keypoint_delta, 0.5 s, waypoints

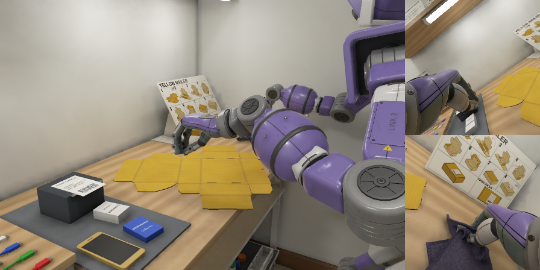R 223 404 1421, 0 100 0, -80 0 59, 0, tips 16 42 125, 21 58 126, 3 56 126, -13 49 121. L -43 259 754, -46 85 27, 74 53 -42, 0, tips 15 -41 124, 22 -51 126, 4 -50 125, -12 -51 122. Base. Camera 1214, 0 28 96, 100 0 0

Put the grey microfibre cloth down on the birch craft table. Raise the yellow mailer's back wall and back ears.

R475500520496501503504501498t505541476i499474487m501487494r500501500 L500500500t501497499i499502499m500500499r500499500 B500500500
